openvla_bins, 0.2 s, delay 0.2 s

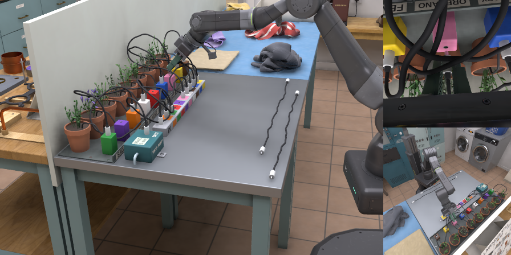R -75 -226 1731, -61 61 50, -29 42 -86, 12. Base. Camera 640, -3 -90 -43

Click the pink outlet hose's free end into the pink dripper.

128 130 129 128 128 128 0 128 128 128
